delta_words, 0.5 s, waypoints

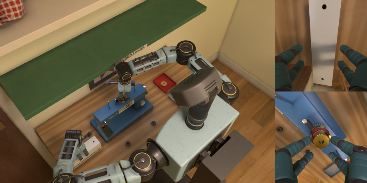R -66 1103 777, -2 99 12, -2 -12 99, 35, tips 18 -26 131, 19 26 131, -19 24 131, -19 -24 131. L -310 1245 509, -10 99 13, 64 16 -75, 72, tips 19 44 131, 19 -44 131, -19 -44 131, -19 44 131. Base. Camera 1349, 0 81 58, 100 0 0

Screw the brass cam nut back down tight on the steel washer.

R left 14 up 3 away 17 tipaway 7 ccw 74 tipright 9 close 1t500500500i500500500m500501500r500499500 L open 1t499500500i500500500m500500500r500500500 B500500500
